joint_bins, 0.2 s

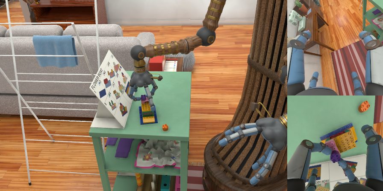R joints 2 13 -1 84 3 -98 1, 626 -244 853, 0 6 -100, 100 -2 -1, 35, tips 0 -28 161, 116 0 177, 0 26 161, -116 0 177. L joints 20 3 28 109 43 -90 36, 589 491 1042, 71 -27 -65, -29 -95 8, 195, tips 0 110 179, 110 0 179, 0 -110 179, -110 0 179. Torso joints 566. Base. Camera 1195 1073 1869, -33 -75 -57, -90 44 -7

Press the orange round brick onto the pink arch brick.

128 128 128 129 128 127 128 50 128 128 129 144 128 119 128 130 129 112 128 119 128 128 128 128 128 128 128 255 128 128 128 128 128 128 128 128 128 128 128 128 128 128 128 128
